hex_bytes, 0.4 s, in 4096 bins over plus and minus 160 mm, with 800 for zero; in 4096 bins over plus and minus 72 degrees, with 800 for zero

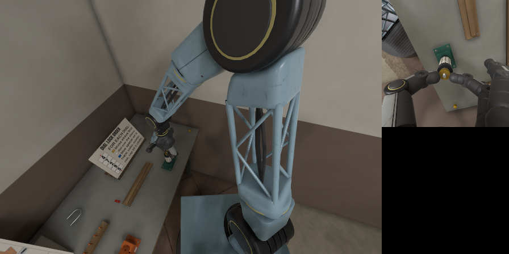R -133 693 402, 0 100 -1, -76 1 65, 17, tips 0 -23 158, 30 95 176, 0 18 160, -30 96 176. Base. Camera 820, 0 76 65, 100 0 0

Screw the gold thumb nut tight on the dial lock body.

8028048017F6805C8FFB3800800800800800800800800800800800800800800800
